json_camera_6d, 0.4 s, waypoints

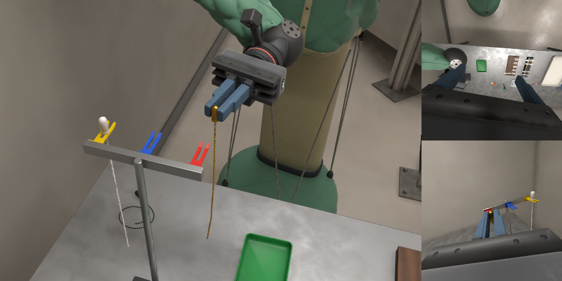R 10 -46 684, -52 59 -61, -85 -36 38, 10. L 260 -255 695, -1 73 68, 89 31 -33, 110. Camera 834, 1 -73 -68
{"right": {"position": [0.010, -0.046, 0.684], "rotation": [-0.003, -0.718, -0.696, -0.851, -0.363, 0.379], "gripper": 0.010}, "left": {"position": [0.260, -0.255, 0.695], "rotation": [0.455, -0.607, 0.652, 0.891, 0.314, -0.329], "gripper": 0.110}}

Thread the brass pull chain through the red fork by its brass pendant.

{"right": {"position": [0.005, -0.042, 0.679], "rotation": [0.007, -0.728, -0.686, -0.843, -0.373, 0.388], "gripper": 0.000}, "left": {"position": [0.260, -0.256, 0.695], "rotation": [0.455, -0.606, 0.653, 0.891, 0.314, -0.329], "gripper": 0.110}}
